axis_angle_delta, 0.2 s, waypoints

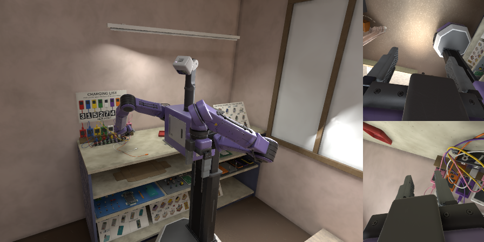R 215 -604 109, -60 -67 -45, 78 -34 -52, 42. L 308 463 349, 0 0 -100, 0 -100 0, 94. Base. Camera 736 1039 753, -50 -81 -30, -86 51 4

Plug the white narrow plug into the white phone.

right position: 0.5 6.0 -1.3; rotation: -0.37 -0.52 -0.77 33.3
left position: 0.0 0.0 0.0
base: 0.0 0.0 0.0
